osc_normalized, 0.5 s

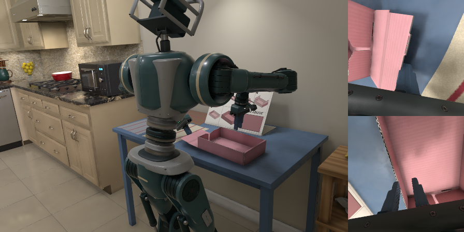R 470 -30 915, 0 14 -99, -100 -1 0, 26. L 392 234 824, 0 -65 -76, 0 76 -65, 0. Base. Camera -672 -778 1374, 65 70 -28, 72 -69 -7

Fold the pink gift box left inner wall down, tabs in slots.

[-0.338, -0.035, -0.141, 0.222, -0.003, -0.001, 0.53, 0.000, 0.000, 0.000, 0.000, 0.000, 0.000, 1.00, 0.000, 0.000, 0.000]
